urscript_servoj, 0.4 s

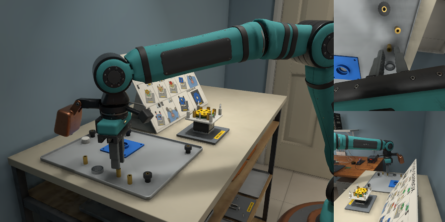R joints -57 22 78 0 80 26, 510 681 49, 0 0 -100, -51 86 0, 22. Base. Camera -6 1088 399, 62 -72 -32, -76 -65 0
servoj([-0.9897, 0.3828, 1.3568, -0.0046, 1.3977, 0.4598])
rq_move(204)
set_base([0.000, 0.000, 0.0000])

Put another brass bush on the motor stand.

servoj([-0.9891, 0.3859, 1.3816, -0.0044, 1.3697, 0.4594])
set_base([0.000, 0.000, -0.0001])
